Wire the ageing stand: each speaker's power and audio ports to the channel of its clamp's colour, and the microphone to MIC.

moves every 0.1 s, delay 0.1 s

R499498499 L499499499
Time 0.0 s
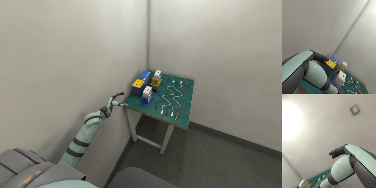C544 R618565300434516573573491568080t513490603i518589604m503590605e626567179 L474608350590519540540504408081t513510603i518411604m503411605e414622247 E522541

Lm500501500
Li498500500m500516499
L499498500i496500500m500537488
Li496500500m501547468
Li497500500m502535463
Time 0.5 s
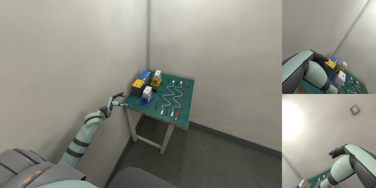C544 R618565300434516573573491568080t513490603i518589604m503590605e626567179 L474608350590519540540504408068t513510603i514411604m504448592e414622247 E522541

Lm501515473
hold
Lm500501494
hold
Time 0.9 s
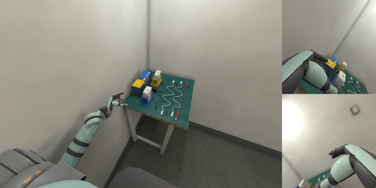C544 R618565300434516573573491568080t513490603i518589604m503590605e626567179 L474607350590519540540504408061t513510603i513411604m505463566e414622247 E522541

Rm500499500
Ri498500500m500484499
Ri496500500m500463488
Ri496500500m501453468
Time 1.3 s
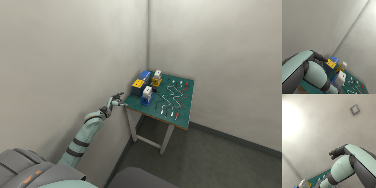C544 R618565300434516573573491568080t513490603i517589604m503579605e626567179 L474607350590519540540504408061t513511603i513411604m505464563e414622247 E522541

Ri497500500m502465463
Rm501485473
hold
Rm500499494
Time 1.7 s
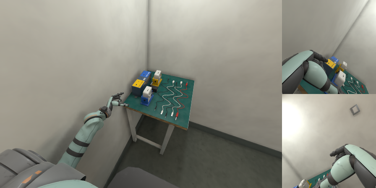C544 R618565300434516573573491568061t513489603i513589604m505537566e626567179 L474607350590519540540504408061t513511603i513411604m505464563e414622247 E522541

hold
R499497500t500506501i500495501 L499498499t500494501i500505501
R499495500t500509500i500490498 L499496499t500491500i500510498
Rt500512495i500487493 L499496500t500488495i500513493
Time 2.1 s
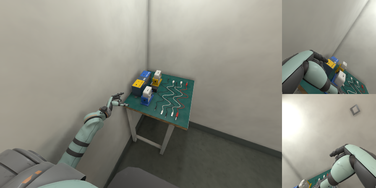C544 R618564300434516573573491568055t513493604i513585605m505536563e626567179 L474607350590519540540504408055t513507604i513415605m505464563e414622247 E522541

Rt500513488i500487486 L499497500t500487488i500513486
Rt500511487i500490489 Lt500489487i500511489
Rt500511491i500490494 Lt500489491i500510494
Rt501511496i501490499 Lt501489496i501510499
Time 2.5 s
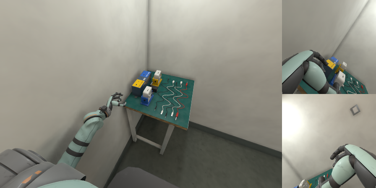C544 R618564300434516573573491568031t513509593i513568592m505536563e626566179 L474607350590519540540504408031t513491593i513432592m505464563e414622248 E522541

Rt501510499i501488500 Lt501490499i501505500
R498497499t501511500i501489500 Lt501496500i501505500
R498496499i501495500 L499498499i500504500
R498497499i501497500 Lt500501500
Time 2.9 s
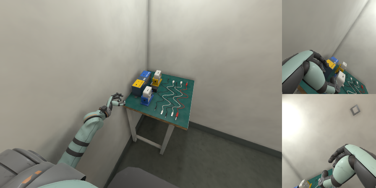C544 R617564300434516573573491568012t514521591i514555592m505536563e626566179 L474607350590519540540504408017t514482591i514440592m505464563e414622247 E522541

Rt500500499 L498498499t500499500i500502500
Rt500501497i501490496m500500498 Lt500496500
Rt500498500i500499500m501500500 Lt500495498i501506498m500500499
Rt500502500i500499500 L499500500t500498500i500501500
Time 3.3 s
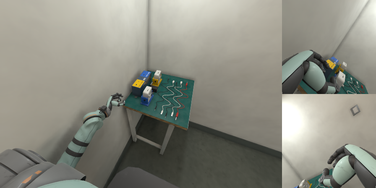C544 R617563300434516573573491568006t514524589i515549590m505536562e626566179 L474606350590519540540504408012t514479591i514444591m505464563e414622247 E522541

R499504500i499504501m500500501e500510501 L500505500t500496498i501504498e505507499
R499513500e499522502 L500512500t500500501i500498501e510517497
R500517500e499527502 L499517500e510522498
R500514500e499525501 L499514500e508520498
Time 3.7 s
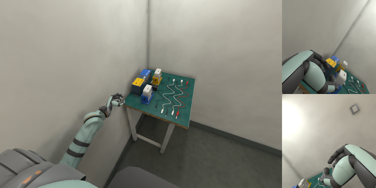C545 R617564298434516573573491568006t514526590i515553591m505536563e626566178 L473607348590519540540504408010t514477590i515445591m505464562e416621245 E522541

R499506499e498519501 L499507500t500501500e506513499
Re499509500 L499499499e504505499
R497497498
hold
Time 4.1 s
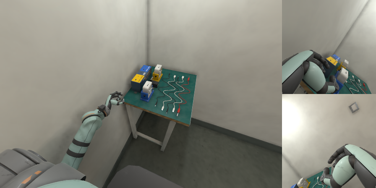C546 R616562296434516573573491568006t514526590i515553591m505536563e624570176 L472605346590519540540504408012t514478591i515444592m505464562e417623242 E522541

hold
R500499500
R499499500500500502500
R497502499500500509500
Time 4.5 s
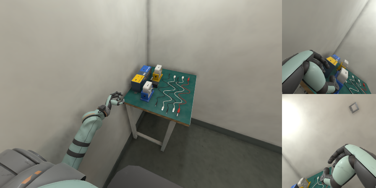C546 R616563296434515573573492568006t514526590i515553591m505536563e624570176 L473605346590519540540504408012t514478591i515444592m505464562e417623243 E522541

R493508497499499523500e496511497
R489515494498499539500e492516494
R487521493497500554500e488524492
R486526492497500568500e483530491
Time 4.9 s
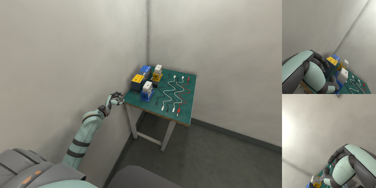C546 R613567295433486573568527568006t514526590i515553591m505536563e622575175 L473605346590519540540504408012t514478591i515444592m505464562e417623243 E522541

R486531491496500580500e479533490
R484537491495499590500e474535489
R481544491494499597500e469537489
R476548491493500600500e465534489
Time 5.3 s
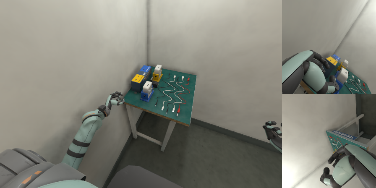C546 R608584291504436577476574563006t514526590i515553591m505536563e609594169 L473605346590519540540504408012t514478591i515444592m505464562e417623243 E522541

R467549491492500600500e463531490
R459547492493499597500e463526492
R453541493494499591500e464522494
R450531494494499582500e466518496
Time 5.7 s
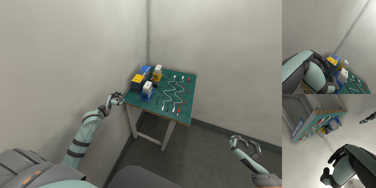C546 R592608287559504581420486559006t514526590i515553591m505536563e591607166 L473605346590519540540504408012t514478591i515444592m505464562e418623243 E522541

R452521496495498571500e471514497
R459513497496498557500e478509499
R469506498497499541500e485506499
R481502498498499524500e492503500
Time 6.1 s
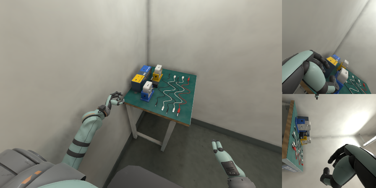C546 R575616286533550580455434560006t514526590i515553591m505536563e581612165 L473605346590519540540504408012t514478591i515444592m505464562e418623243 E522541

R492500499499499510500e498501500
hold
hold
hold
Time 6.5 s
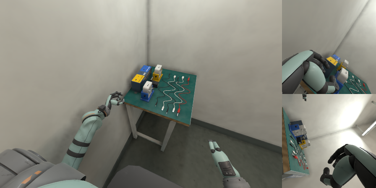C546 R571616286525556579466429561006t514526590i515553591m505536563e579613165 L473605346590519540540504408012t514478591i515444592m505464562e418623243 E522541

hold
hold
R501499500
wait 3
B500498502
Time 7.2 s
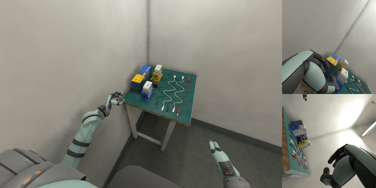C546 R571617286525556579465429561006t514526590i515553591m505536563e579613165 L473605346590519540540504408012t514478591i515444592m505464562e418623243 E522541

B500494507
R501499499 B501489514
B501485520
B501480526
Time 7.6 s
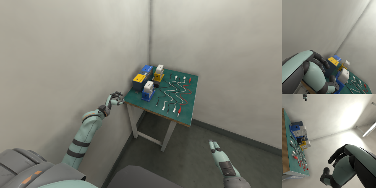C546 R571616286525556579465429561006t514526590i515553591m505536563e580612165 L473605346590518540540504408012t514478591i515444592m505464562e419623242 E522541

B502475532
B502471538
B503467543
B503463548
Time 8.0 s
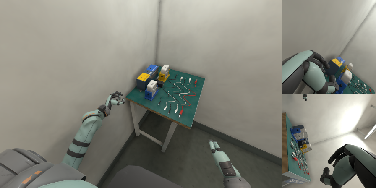C546 R571616286525556579465429561006t514526590i515553591m505536563e577612164 L473605346590518540540504408012t514478591i515444592m505464562e417623245 E522541

B504459553
B504455558
B505452563
B505449566
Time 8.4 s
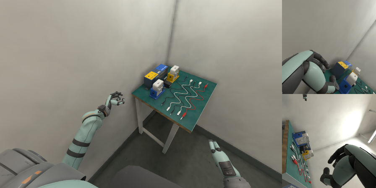C546 R571616286525556579465429561006t514526590i515553591m505536563e579613165 L473605347590518540540504408012t514478591i515444592m505464562e418623243 E522541

B505446569
B506444573
B507442576
B507440578
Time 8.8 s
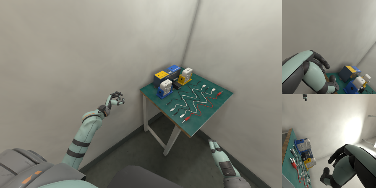C546 R571616286525556579465429561006t514526590i515553591m505536563e579613165 L473605347590518540540504408012t514478591i515444592m505464562e418623243 E522541

B507439580
B507438581
B507437582
B508437582
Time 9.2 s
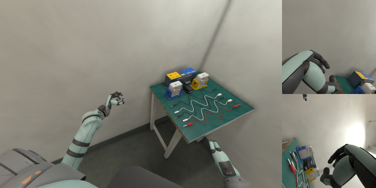C546 R571616286525556579465429561006t514526590i515553591m505536563e574613164 L473605347590518540540504408012t514478591i515444592m505464562e415623247 E522541

B508436583
L501500502 B507437582
B507438581
B507439579
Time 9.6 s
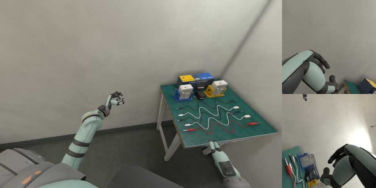C546 R571617286525556579465429561006t514526590i515553591m505536563e574613164 L473605347590519540540504408012t514478591i515444592m505464562e415623247 E522541

B507440578
B507442576
B506444573
B505447569
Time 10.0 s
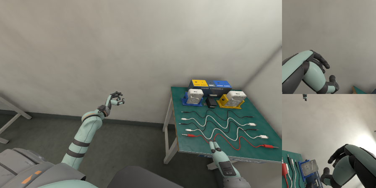C546 R571617286525556579465429561006t514526590i515553591m505536563e574613164 L473605347590519540540504408012t514478591i515444592m505464562e415623247 E522541

B505449566
B505452562
B505455558
B504460553
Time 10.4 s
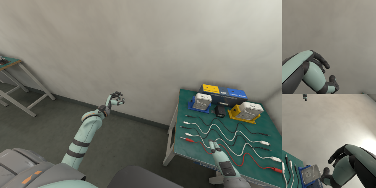C546 R571617286525556579465429561006t514526590i515553591m505536563e579613165 L472605347590519540540504408012t514478591i515444592m505464562e417623243 E522541

B503463548
B503467542
B502471537
B501476531
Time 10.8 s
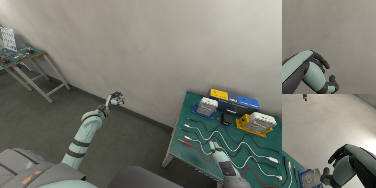C546 R571617286525556579465429561006t514526590i515553591m505536563e578613165 L472605347590519540540504408012t514478591i515444592m505464562e417623243 E522541

B501480526
B501485520
B501490513
B501494507
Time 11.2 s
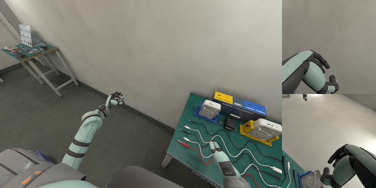C546 R571617286525556579465429561006t514526590i515553591m505536563e577613165 L472605347590519540540504408012t514478591i515444592m505464562e417623244 E522541

hold
hold
hold
hold
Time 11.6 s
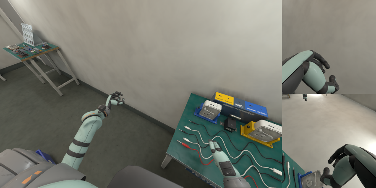C546 R571617286525556579465429561006t514526590i515553591m505536563e579612165 L473605346590519540540504408012t514478591i515444592m505464562e418623243 E522541

hold
hold
E493501
E472503
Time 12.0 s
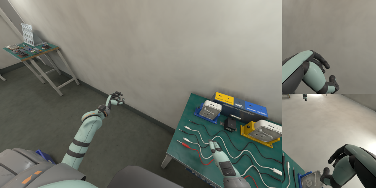C546 R571617286524556579465429561006t514526590i515553591m505536563e579612165 L472605346589519541541504409012t514478591i515444592m505464562e418623242 E521541

E440506
E408509
E386511
E381511
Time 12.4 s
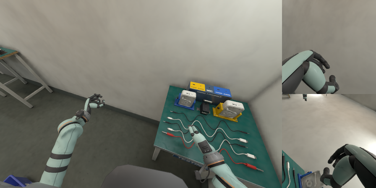C548 R548616306497556583447429546006t514526590i515553591m505536563e596612195 L435604330571519568568504427012t514478591i515444592m505464562e418622214 E502543

E394510
E423507
hold
hold
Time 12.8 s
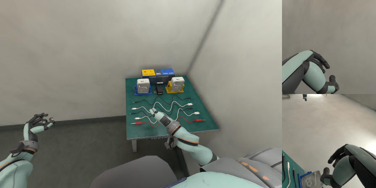C550 R518615318467556576434429524006t514526590i515553591m505536563e602611231 L403604300542519589590504456012t514478591i515444592m505464562e429622186 E481545

hold
hold
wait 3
R500499500499500501500
R499503501493500504500
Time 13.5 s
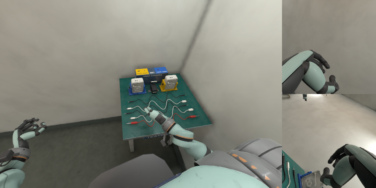C550 R514615319465556575433429521006t514526590i515553591m505536563e602611235 L401604297539519590592504460012t514478591i515444592m505464562e431622183 E479545

R496511502483501509500
R493519502471503514500e501503516
R491524501461505518500e503502524
R490527500454507521500e502502526
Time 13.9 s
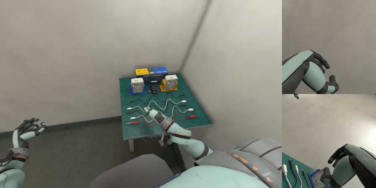C550 R512621319458568560443429541006t514526590i515553591m505536563e602612239 L401604297539519590592504460012t514478591i515444592m505464562e431622183 E479545

R491528499451509520500e501502528
R492525498452511517500e501500528
R494521497456513514500e500499526
R497516497465512509500e500499521
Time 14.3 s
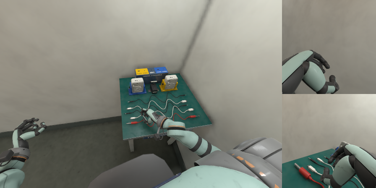C550 R507634317440579511470465589006t514526590i515553591m505536563e602613251 L401604297539519590592504460012t514478591i515444592m505464562e431622183 E479545

R498510497476508505500e500500515
R499504498487505503500e500499508
hold
hold
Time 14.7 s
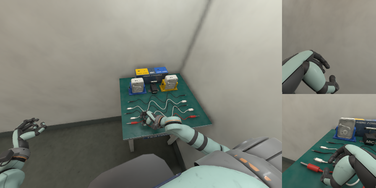C550 R506639315432572490485500599006t514526590i515553591m505536563e602612257 L401604297539519590592504460012t514478591i515444592m505464562e431622183 E479545

hold
R494505498501500499500
R488511497501501498500
R490512498
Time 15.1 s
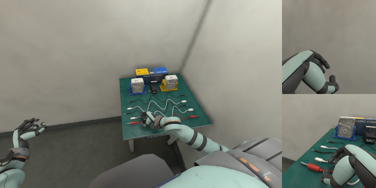C550 R504641315432573490486500599006t514526590i515553591m505536563e599615256 L401604297539519590592504460012t514478591i515444592m505464562e431622183 E479545

R494511498500501499500
R497509499
R499506499
R501503499
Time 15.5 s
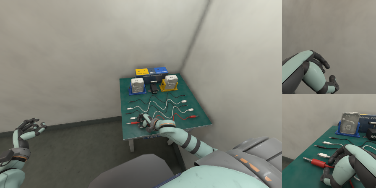C550 R501646315433574491487500599006t514526590i515553591m505536563e596617255 L401604297539519590592504460012t514478591i515444592m505464562e431622183 E479545

hold
Rt500500501m500501500
Rt500502501i500498501
Rt500504501i500496501
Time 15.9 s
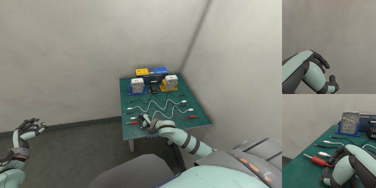C550 R502647315433574491487500599005t515527590i515553591m505536562e596617255 L401604297539519590592504460012t514478591i515444592m505464562e431622183 E479545

hold
Rt500503500i501495500
Rt500503500i501495500
Ri500495500
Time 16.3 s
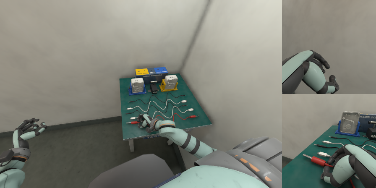C550 R502647315433574491487500599001t515530591i515550592m505537562e596617255 L401604297539519590592504460012t514478591i515444592m505464562e431622183 E479545

Rt499503500i500495500
Rt499501499i500498499
Rt500506496i501493496m500500498
Rt501511493i503489493m500500497
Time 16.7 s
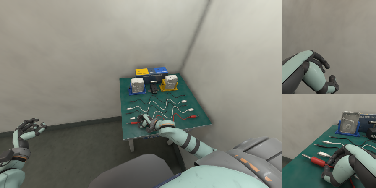C550 R502647315433574491487500599000t515531591i516546592m505537562e596617255 L401604297539519590592504460012t514478591i515444592m505464562e431622183 E479545

Rt501512493i503488493
Rm500500497
hold
Rm500500497
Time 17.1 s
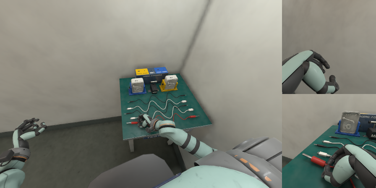C550 R502647315433574491487500599000t515532590i516545591m505537559e596617255 L401604297539519590592504460012t514478591i515444592m505464562e431622183 E479545

hold
R500499499t501513492i503487491m500500497
R500496499t502516490i504485489
R500490499t502517490m500500498
R500481500t501513493i503488492m500500498
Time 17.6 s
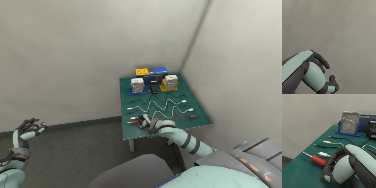C550 R502646315433574491487500599000t516533590i516545591m505537555e596617255 L401604297539519590592504460012t514478591i515444592m505464562e431622183 E479545

R500475500t500508496i502491495m500500498
R500471499t500507496i501492496m500501498
R501471499
R501475499
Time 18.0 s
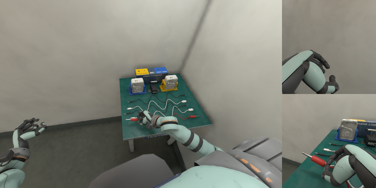C550 R502634315433574491487500599000t515532590i518545592m505538552e597616257 L401604297539519590592504460012t514478591i515444592m505464562e431622183 E479545

R500479500501500500500t501510495i500490494
R500488500t502512493i500489492
R500496499t502514492i501487491
Rt502513493i502488492
